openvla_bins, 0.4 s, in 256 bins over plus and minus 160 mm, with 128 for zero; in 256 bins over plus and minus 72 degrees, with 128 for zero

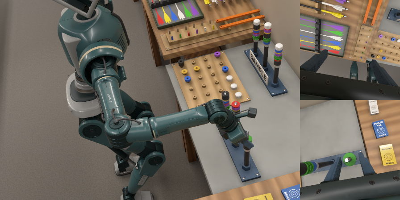R 327 133 1315, 61 47 64, 21 69 -70, 44. L 163 -622 1772, 16 68 72, 20 69 -70, 110. Base. Camera 2049, -16 -68 -72

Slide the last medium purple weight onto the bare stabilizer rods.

111 128 128 128 128 128 101 128 128 128 128 128 128 255 128 128 128
